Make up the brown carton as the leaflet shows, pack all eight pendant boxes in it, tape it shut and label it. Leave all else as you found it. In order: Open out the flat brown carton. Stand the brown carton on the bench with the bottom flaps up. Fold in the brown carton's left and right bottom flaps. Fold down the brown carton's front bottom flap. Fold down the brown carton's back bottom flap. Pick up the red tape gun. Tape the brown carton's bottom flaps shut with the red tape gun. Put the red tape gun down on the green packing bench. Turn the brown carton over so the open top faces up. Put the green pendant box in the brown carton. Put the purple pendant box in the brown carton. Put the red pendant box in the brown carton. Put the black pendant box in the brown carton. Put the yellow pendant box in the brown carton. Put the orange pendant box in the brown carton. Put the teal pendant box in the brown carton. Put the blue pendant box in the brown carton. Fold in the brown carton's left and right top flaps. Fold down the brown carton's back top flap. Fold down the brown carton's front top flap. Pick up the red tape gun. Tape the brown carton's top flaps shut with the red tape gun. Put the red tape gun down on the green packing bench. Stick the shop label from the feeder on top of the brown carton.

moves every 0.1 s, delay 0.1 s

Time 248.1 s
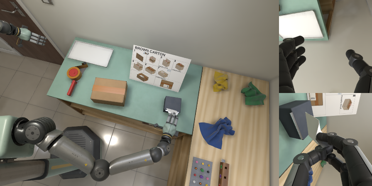C570 R554757305536535587505407535000t500506639i523493640m500514649r477491640e451717229 L313744447535587534416513553084t500552645i523450647m500450647r477450647e263681351

Ri500498499m500466482r500498499
hold
hold
Rm500464481
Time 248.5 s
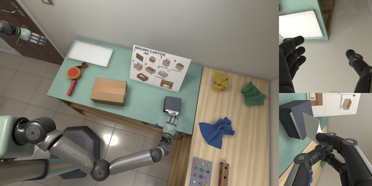C570 R554757305536534587505406535000t500506640i523492639m500514649r477489639e451717229 L313744447535587534416513553084t500552645i523450647m500450647r477450647e263681351

hold
hold
Rt500515491i500499500m500463479r500498499
hold
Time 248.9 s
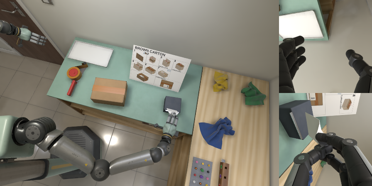C570 R554757305536534587505406535000t500505641i523491639m500514649r477489639e451717229 L313744447535587534416513553084t500552645i523450647m500450647r477450647e263681351

R497498499500499500500 L498500495500501500500t500498500i500502500m500501500r500502500
R486497503499495500500 L494502481499504503500t500494500i500505500m500505500r500505500
R473495507497490501500t500514492i500499500m500462478 L489503465499507507500t500491500i500508500m500508500r500509500
R464493509496486501500 L484504452498510509500t500489500i500510500m500510500r500511500
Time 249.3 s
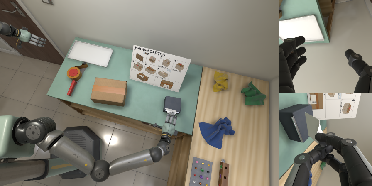C570 R550756307531536588504407536000t500505641i523490639m500514649r477488638e451716228 L312745442533589532418511556078t500549645i523453647m500453647r477453647e258681351

R460493511496484501500 L482506445497512511500i500512500m500511500r500511500
R459494513496483501500 L484507443496513511500t500494500i500512500m500512500r500512500e470490491
R457494514496482501500m500461477 L485508442495514511500t500494500i500512500m500512500r500512500e475483489
R455494515496482501500 L485508441494514511500t500492500i500512500m500512500r500512500e480477488
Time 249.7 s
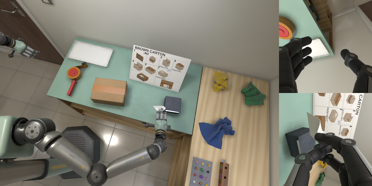C570 R532754312509542590495409542000t500505642i523490639m500514649r477487638e450709224 L304748418524594523429501570057t500540645i523466647m500466647r477466647e239678348

R455494514496482502500 L484508442494513510500t500490500i500505500m500506500r500505500e484477488
R456494514497482501500 L483508443494513509500t500488500i500505500m500506500r500505500e487477488
R456494515498482501500t500513493m500461476 L483509442493514509500t500498500i500502500m500502500r500502500e490481489
R458494515498483501500 L483508442493514509500t500496498i500505499m500505499r500505499e493478488
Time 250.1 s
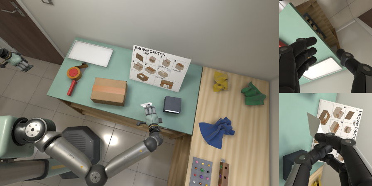C570 R512752319484547587485412545000t500505642i523490639m500514649r477487638e451702224 L297752393513598512444497583037t500530645i523475647m500475647r477475647e230668342

R462495513498485501500 L484508444493514509500t500497500i500502500m500502500r500502500e495482490
R467496511499487501500m500460475 L486506452493512507500t500498500i500501500m500501500r500501500e496490494
R473496509499489501500 L489505464494509505500t500495500i500501500m500502500r500501500e498491495
R484497505 L494503480t500499500i500500501m500499500r500499500e502493497
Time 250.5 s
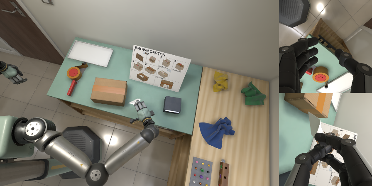C570 R496751324465548580477413543000t500504643i523490639m500514649r477487638e453696226 L291755371503600501461500592033t500528645i523477646m500477647r477477646e226661337

R494498501500498501500 L498501493t500499500i500501500m500500499r500499500
R499499498 Lt500498500i500499500m500499500
hold
hold
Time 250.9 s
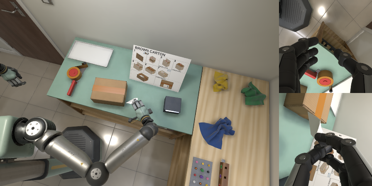C570 R493750325462548579476413542000t500504643i523490639m500514649r477487638e453695227 L290756368501600499463501593031t500526645i523477647m500477646r477477646e226659336

hold
L498499499
L498499500
Li500501500
